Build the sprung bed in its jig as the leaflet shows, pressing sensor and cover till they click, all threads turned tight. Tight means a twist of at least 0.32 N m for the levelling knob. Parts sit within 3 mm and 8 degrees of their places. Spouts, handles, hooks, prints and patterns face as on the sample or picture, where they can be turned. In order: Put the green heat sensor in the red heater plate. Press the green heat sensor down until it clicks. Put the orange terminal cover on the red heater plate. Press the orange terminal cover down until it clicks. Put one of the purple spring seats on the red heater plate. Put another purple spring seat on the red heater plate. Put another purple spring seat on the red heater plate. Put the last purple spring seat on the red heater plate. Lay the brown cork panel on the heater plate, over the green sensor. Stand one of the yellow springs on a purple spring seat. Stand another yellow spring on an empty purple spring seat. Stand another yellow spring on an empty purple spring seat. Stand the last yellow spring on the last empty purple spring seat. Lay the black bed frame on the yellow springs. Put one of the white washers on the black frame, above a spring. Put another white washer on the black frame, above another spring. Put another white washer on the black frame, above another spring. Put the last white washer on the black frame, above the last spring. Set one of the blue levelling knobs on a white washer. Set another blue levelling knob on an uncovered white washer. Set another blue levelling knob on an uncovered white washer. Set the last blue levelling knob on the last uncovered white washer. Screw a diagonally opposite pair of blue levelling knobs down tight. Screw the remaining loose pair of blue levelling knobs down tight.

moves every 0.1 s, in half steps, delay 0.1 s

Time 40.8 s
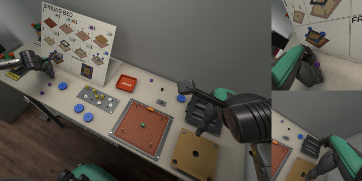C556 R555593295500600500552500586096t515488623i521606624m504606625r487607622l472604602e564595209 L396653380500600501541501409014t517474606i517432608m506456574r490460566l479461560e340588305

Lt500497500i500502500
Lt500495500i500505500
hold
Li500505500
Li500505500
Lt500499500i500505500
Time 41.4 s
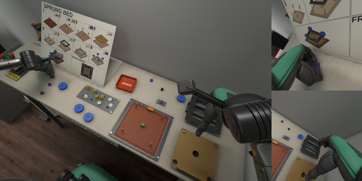C556 R555592295500600500552500586096t515488623i521606624m504606625r487607622l472604602e564595209 L396653380500600501541501409007t517469606i518437608m506456574r490460566l479461560e340588305

Lt500498500i500505500
Lt500500499i500501499
Lt501498498i501502498m500500498r500500498l500500498
Lt501497498m500500497r500500497
Lt501496499i501504499m500500497l500500497
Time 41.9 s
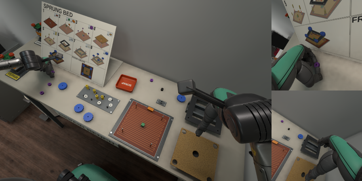C556 R555592295500600500552500586096t515488623i521606624m504606625r487607622l472604602e564595209 L396653380500600501541501409005t517469606i518441607m506456574r490460566l479461559e340588305

Lt500497499i500504499m500500497r500500497
Lm500500497r500500497l501500498
Lm500500497r500500497l501499498
Lm500500497r500500497l500499498
L500496500
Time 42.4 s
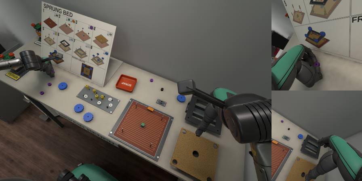C556 R555592295500600500552500586096t515488623i521606624m504606625r487607622l472604602e564595209 L396653380500600501541501409004t518467606i518441608m506456568r491460561l479460555e340588305

L500482500m500500497r499499498l500500498
L503464497
L522444491500504500500
L543436482500508500500
L569454472501512501500i501505498m500499500r500499499l500499499
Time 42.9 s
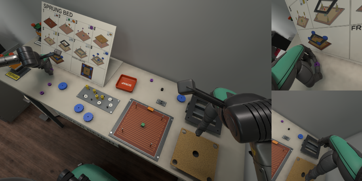C556 R555592295500600500552500586096t515488623i521606624m504606625r487607622l472604602e564595209 L398646379500600501540501408004t518467606i518441608m506456565r490460559l479460553e340587304

L588480462501516501500
L596494457500518500500e535512538
L599498457500518500500
L599498457500518500500
L599500454499518499500
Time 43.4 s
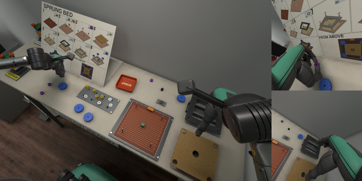C556 R555593295500600500552500586096t515488623i521606624m504606625r487607622l472604602e564595209 L420640370500600503527503404004t518467606i518441608m506455565r490459558l478459552e347590312

L598500456499518499500
L598500456500518500500
L599500457500518500500e572516540
L599498457500518500500e575514537
L598498456501516499500e579512533
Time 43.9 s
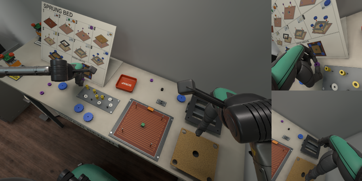C556 R555592295500600500552500586096t515488623i521606624m504606625r487607622l472604602e564595209 L447640358500600502511502401004t518467606i518441608m506455565r490459558l478459552e364595323

L598500456501518499500e585516527
L598498456500518500500e587512523
L598500456500518500500e590510518
L596500457501518499500e587506512
L596498457501518499500
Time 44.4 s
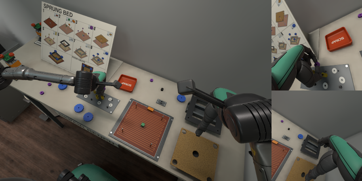C556 R555593295500600500552500586096t515488623i521606624m504606625r487607622l472604602e564595209 L473640346500600503495503400004t518467606i518441608m506455565r490459558l478459552e387599330

L598498456500518500500
L598498456500518500500
L592500458501516499500
L582498465501514499500e571496489
L562498473500512497500e553492489
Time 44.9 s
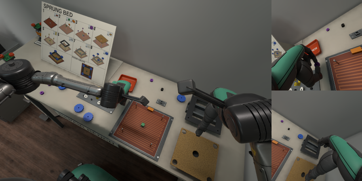C556 R555593295500600500552500586096t515488623i521606624m504606625r487607622l472604602e564595209 L499640334500600503479503402004t518467606i518441608m506455565r490459558l478459552e410600330

L542498480500508497500
L522498491
L506500497500502500500
Lt499498499i501505497r500499499
hold
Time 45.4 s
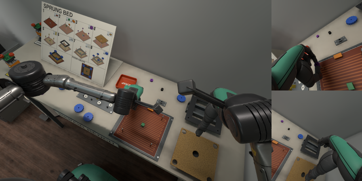C556 R555592295500600500551500586096t515488623i521606624m504606625r487607622l472604602e564595209 L509639330501600503473503404004t518467606i518441608m506455565r490459558l478459552e419599328

hold
hold
L499500499
L499504499
L499508499501500499500
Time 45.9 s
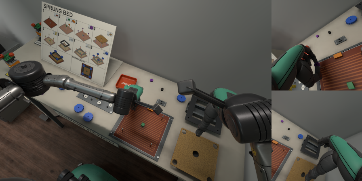C556 R555593295499600500552500586096t515488623i521606624m504606625r487607622l472604602e564595209 L509640330501600503472503404004t517467606i518441608m506455565r490458557l478459552e419599328

L499510499
L499508499
hold
hold
hold
L500510500
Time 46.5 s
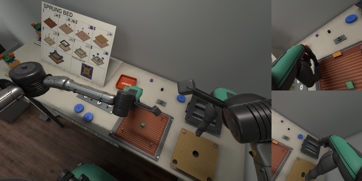C556 R555593295499600500552500586096t515488623i521606624m504606625r487607622l472604602e564595209 L508641330502600504472504404004t517467606i518441608m506455565r490458557l478459552e418600328

L500522500
L501532499
L501536499
L499532499
L499524499i501504498
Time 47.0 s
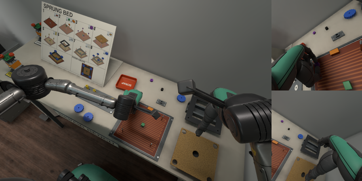C556 R555593295499600500552500586096t515488623i521606624m504606625r487607622l472604602e564595209 L509649330502600504472504404004t517467606i518441608m506455565r490458557l478459552e418603327

L500512500t500499500i500501499
L500504500t500501500i500499500
Lt500502500i500499500
Lt500502500i500498500
Lt500503500i500498500
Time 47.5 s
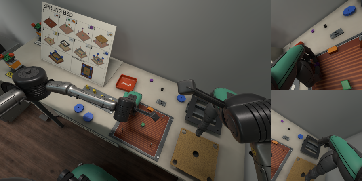C556 R555593295499600500552500586096t515488623i521606624m504606625r487607622l472604602e564595209 L509651330502600504472504404006t517469607i518439608m506455565r490458557l478459552e418605326

Lt500506501i499494500m500500501r500500501l500501501
Lt500504500i499494500m500501505r500500503l501502503
Lm500500506r500501503l501502503
Lm500500506r500503504l500501505
L500496500m500500505r500503504
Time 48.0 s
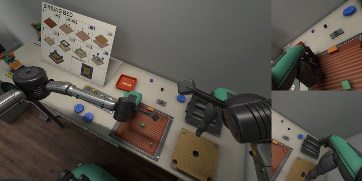C556 R555593295499600500552500586096t515488623i521606624m504606625r487607622l472604602e564595209 L509651330502600504472504404015t517474607i517432608m506456570r490459560l479461555e418605326

L499480501m500501503l500500503
L493462501r500500502e494478508
L471450507500508500500m500500501l501500502
L443446515499516501500r500499501
L416464524499522501500r500499501
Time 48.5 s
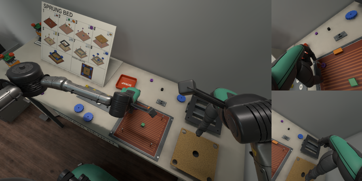C556 R555593295499600500552500586096t515488623i521606624m504606625r487607622l472604602e564595209 L505643331502600504469504405015t517474607i517432608m506456574r490461564l479461559e415601328

L398486529499528501500r500499501
L391498530499530501500r500499501e357486499
L391500530497530500500e355480485
L393500528497528500500e360480469
L393500528499528501500e366476455
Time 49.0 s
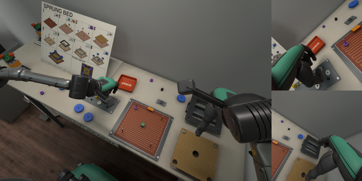C556 R555593295499600500552500586096t515488623i521606624m504606625r487607622l472604602e564595209 L478640338502600503446503416015t517474607i517432608m506456574r490460566l479461560e382597330

L391498530499530501500
L391500530499530501500
L391500530499528501500
L393500531499528501500
L393500531499530501500
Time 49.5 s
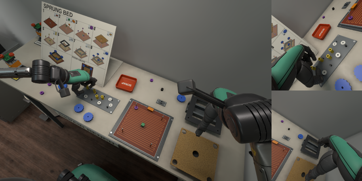C556 R555592295499600500551500586096t515488623i521606624m504606625r487607622l472604602e564595209 L449640346502600502425502433015t517474607i517432608m506456574r490460566l479461560e349590314

L391500530500530500500
L391498530500530500500
L391500530499530501500
L393500531499530501500
L394502530500530503500
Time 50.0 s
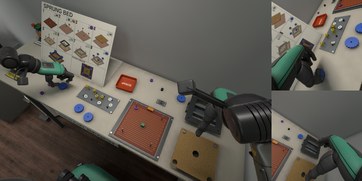C556 R555592295499600500552500586096t515488623i521606624m504606625r487607622l472604602e564595209 L420640354501600501410502456015t517474607i517432608m506456574r490460566l479461560e333582294

L404510526501528501500e490504477
L419520521500526500500e495508488
L446528515500518500500
L473532506
L491522503
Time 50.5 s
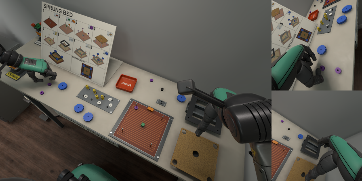C556 R554592295500600500552500586096t515488623i521606624m504606625r487607622l472604602e564595209 L400644360501600501403502475015t517474607i517432608m506456574r490460566l479461560e330582288

hold
hold
hold
L501512501499502501500
L503526503
L503532503
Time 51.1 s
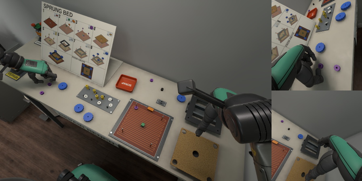C556 R555592295500600500552500586096t515488623i521606624m504606625r487607622l472604602e564595209 L399647361501600501403501475015t517474607i517432608m506456574r490460566l479461560e331582289

L501526501501500501500
L499514499
L499504499
hold
L500500500t500497500i500503500
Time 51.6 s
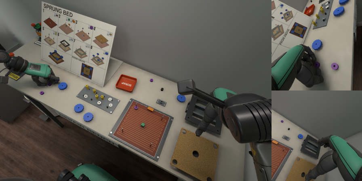C556 R555592295500600500552500586096t515488623i521606624m504606625r487607622l472604602e564595209 L399653361500600501403500476015t517474607i517432608m506456574r490460566l479461560e331582291

Lt500495500i500505500
Li500505500
Li501505500
Lt500498500i501505500
Li501506500
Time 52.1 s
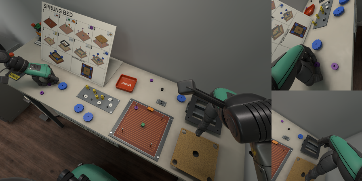C556 R555592295500600500552500586096t515488623i521606624m504606625r487607622l472604602e564595209 L399653361500600501403500476007t517469607i518438608m506456574r490460566l479461560e331582291

Lt500498500i500506500
Lt500500499i500502499m500500499l500500499
Lt501497497i501502497m500500497r500500497l500500497
hold
Lt501495498i501505498m500500497r500500497l501500497
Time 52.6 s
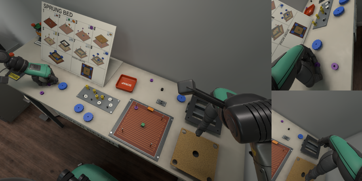C556 R555593295500600500552500586096t515488623i521606624m504606625r487607622l472604602e564595209 L399653361500600501403500476004t518468606i519441608m507456572r490460564l479461558e331582291

Lt500497499m500500497r500500497l501499498
Lm500500497l501499498
Lm500500497r500500497l500500498
hold
L500496500m500500497r499499498l500500498
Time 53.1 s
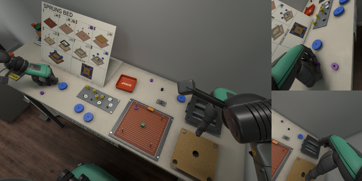C556 R555592295500600500552500586096t515488623i521606624m504606625r487607622l472604602e564595209 L399653361500600501403500476004t518467606i519441608m507456568r491460560l479460554e331582291

L500482500
L504464499
L520444487m500499499r500499499l500499499
L541436473
L564454460
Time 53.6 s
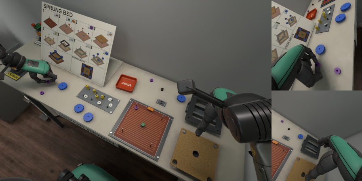C556 R555592295500600500552500586096t515488623i521606624m504606625r487607622l472604602e564595209 L402644359500600501403500476004t518467606i519441609m507455565r490459558l478459553e331582289

L583478451499502501500
L593494444
L594498443
L593500441
L594498443
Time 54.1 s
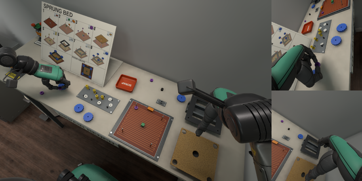C556 R555593295500600500552500586096t515488623i521606624m504606625r487607622l472604602e564595209 L424639345499600501403499477004t518467606i519441609m507455565r490458558l478459552e333582293

L594498443
L593498444
L591498443
L591498443
L593500441e567524566
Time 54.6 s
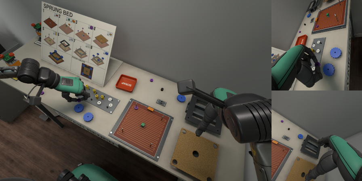C556 R555592295500600500552500586096t515488623i521606624m504606625r487607622l472604602e564595209 L449639330499600501403499477004t518467606i519441609m507455565r490458558l478459552e342587307

L594500443e582518568
L593498444e588522563
L593498444500498500500e600526558
L591498443e607522551
L591500443
